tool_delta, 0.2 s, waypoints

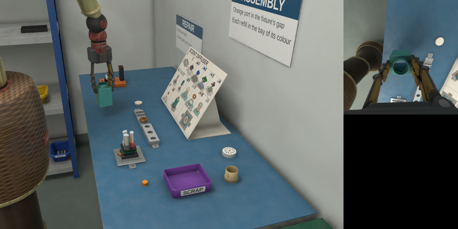R -296 529 1316, 0 100 1, 87 -1 50, 56. Base. Camera 670, 0 45 89, 100 -1 0

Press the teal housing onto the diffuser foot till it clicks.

R431493478501499469491 B500500500
